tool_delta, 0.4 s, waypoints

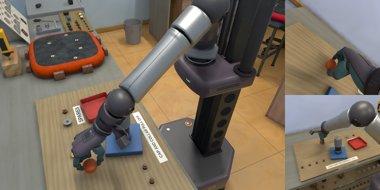R -163 627 405, -2 100 -1, -93 -2 -38, 21, tips 15 22 124, 14 72 125, 6 45 63, -10 43 56, -22 42 51. Camera 1478, 0 65 76, 100 0 0

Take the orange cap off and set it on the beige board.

R501500541499500500486t500502500i501498500m500500500r499500500l500500500
